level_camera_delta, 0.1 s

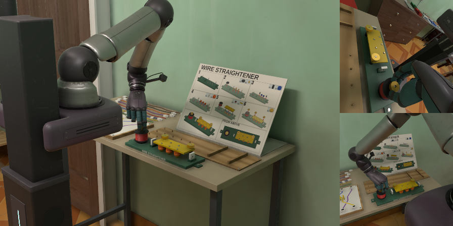R -106 563 1628, 0 100 0, 5 0 -100, 19, tips 15 30 124, 24 63 125, 7 64 125, -10 40 62, -21 40 56. Base. Camera 632, 0 30 95, 100 0 0

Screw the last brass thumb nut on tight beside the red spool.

R500500499500566500485t501512496i499494498m500494498r500500498l500500499 B500500500
